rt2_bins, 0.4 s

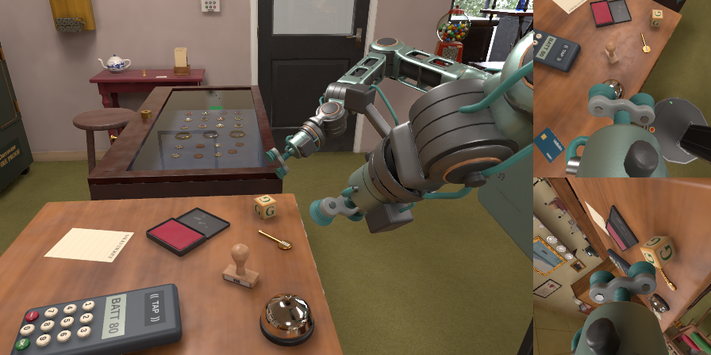R 582 -168 104, 72 55 -43, -49 -4 -87, 40. L 488 230 228, 40 -54 -74, -87 -47 -13, 40. Camera 553 643 475, 5 -90 -44, -100 -6 1

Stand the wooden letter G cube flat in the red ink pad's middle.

0 127 130 123 134 120 128 0 128 128 128 128 128 128 0
